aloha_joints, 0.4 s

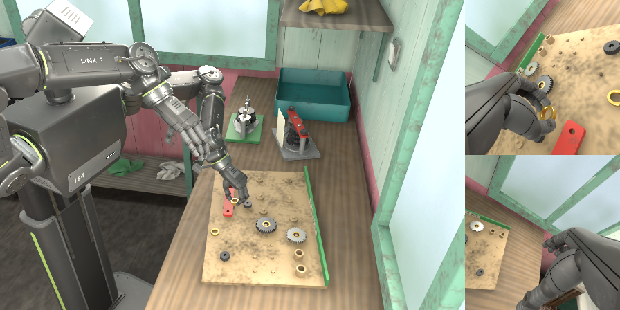R joints 153 17 -113 109 110 -69 83, 424 8 416, 0 0 -100, 100 0 0, 81, tips 13 -10 103, 18 89 104, 3 90 105, -11 90 102, -24 88 86. L joints 68 72 -90 134 34 -65 73, 432 229 85, 1 0 -100, -100 6 -1, 19, tips 13 -24 104, 20 -55 105, 5 -56 105, -9 -36 47, -18 -35 42. Torso joints 751. Base. Camera 836 -567 883, -38 73 -57, 89 46 0
[1.179, 1.249, -1.572, 2.344, 0.587, -1.128, 1.270, 0.23, 0.013, -0.024, 0.104, 0.020, -0.055, 0.105, 0.005, -0.056, 0.105, -0.009, -0.036, 0.047, -0.018, -0.035, 0.042, 2.665, 0.302, -1.977, 1.899, 1.917, -1.205, 1.444, 1.00, 0.013, -0.010, 0.103, 0.018, 0.089, 0.104, 0.003, 0.090, 0.105, -0.011, 0.090, 0.102, -0.024, 0.088, 0.086, 0.751, 0.000, 0.000, 0.000]

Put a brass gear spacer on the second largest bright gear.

[1.150, 1.674, -1.548, 2.400, 0.702, -0.888, 1.095, 0.04, 0.014, -0.041, 0.099, 0.019, -0.046, 0.103, 0.005, -0.048, 0.102, -0.009, -0.036, 0.046, -0.018, -0.034, 0.043, 2.665, 0.302, -1.978, 1.899, 1.916, -1.204, 1.443, 1.00, 0.013, -0.010, 0.103, 0.018, 0.089, 0.104, 0.003, 0.090, 0.105, -0.011, 0.090, 0.102, -0.024, 0.088, 0.086, 0.751, 0.000, 0.000, 0.000]
